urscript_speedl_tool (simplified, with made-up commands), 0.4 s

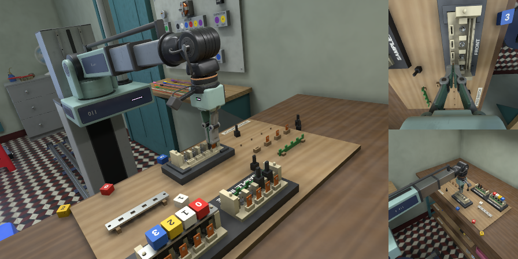R 5 273 590, 0 100 0, -62 0 78, 1. Base. Camera 352, -6 38 92, 99 15 0

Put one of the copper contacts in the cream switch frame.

speedl(in_tool([0.000, 0.000, 0.008, 0.00, 0.00, 0.00]), a=5)
rq_move(255)
set_base([0.000, 0.000, 0.000])
